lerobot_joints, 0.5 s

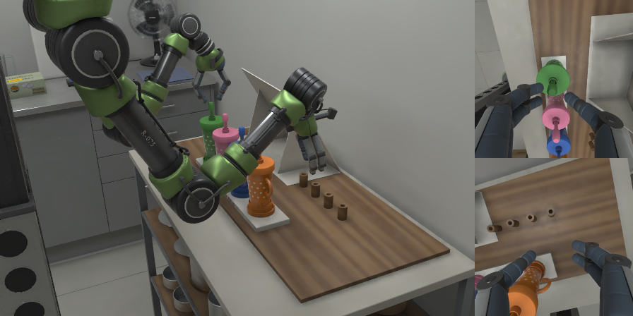R joints -6 20 106 36 -100 117, 603 -109 1103, 21 -3 -98, -18 -98 -1, 55, tips 0 -36 146, 12 36 146, -12 36 147. L joints 21 17 124 19 -105 161, 514 349 1155, -2 1 -100, 99 -17 -2, 32, tips 0 25 145, 12 -24 146, -12 -24 146. Torso joints 744. Base. Camera -38 -1155 1698, 35 83 -43, 91 -40 -4
{"right_j1.pos": -6.0, "right_j2.pos": 20.5, "right_j3.pos": 106.2, "right_j4.pos": 35.9, "right_j5.pos": -100.1, "right_j6.pos": 116.8, "right_grip.pos": 44, "right_thumb_x.pos": 0.0, "right_thumb_y.pos": -36.5, "right_thumb_z.pos": 145.9, "right_index_x.pos": 11.5, "right_index_y.pos": 35.6, "right_index_z.pos": 146.5, "right_middle_x.pos": -11.5, "right_middle_y.pos": 36.0, "right_middle_z.pos": 146.9, "left_j1.pos": 20.7, "left_j2.pos": 17.0, "left_j3.pos": 124.0, "left_j4.pos": 19.0, "left_j5.pos": -105.3, "left_j6.pos": 160.7, "left_grip.pos": 25, "left_thumb_x.pos": 0.0, "left_thumb_y.pos": 24.7, "left_thumb_z.pos": 144.9, "left_index_x.pos": 11.5, "left_index_y.pos": -23.9, "left_index_z.pos": 146.3, "left_middle_x.pos": -11.5, "left_middle_y.pos": -24.2, "left_middle_z.pos": 146.2, "t1.pos": 744.4, "forward.pos": 0.0, "left.pos": 0.0, "turn_left.pos": 0.0}

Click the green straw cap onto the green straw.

{"right_j1.pos": -6.0, "right_j2.pos": 20.4, "right_j3.pos": 106.3, "right_j4.pos": 35.9, "right_j5.pos": -100.1, "right_j6.pos": 116.8, "right_grip.pos": 44, "right_thumb_x.pos": 0.0, "right_thumb_y.pos": -36.7, "right_thumb_z.pos": 145.9, "right_index_x.pos": 11.5, "right_index_y.pos": 35.9, "right_index_z.pos": 147.1, "right_middle_x.pos": -11.5, "right_middle_y.pos": 36.3, "right_middle_z.pos": 146.9, "left_j1.pos": 30.3, "left_j2.pos": 25.2, "left_j3.pos": 109.7, "left_j4.pos": 23.2, "left_j5.pos": -103.0, "left_j6.pos": 152.9, "left_grip.pos": 44, "left_thumb_x.pos": 0.0, "left_thumb_y.pos": 36.7, "left_thumb_z.pos": 144.9, "left_index_x.pos": 11.5, "left_index_y.pos": -35.9, "left_index_z.pos": 146.3, "left_middle_x.pos": -11.5, "left_middle_y.pos": -36.2, "left_middle_z.pos": 146.2, "t1.pos": 744.4, "forward.pos": 0.0, "left.pos": 0.0, "turn_left.pos": 0.0}
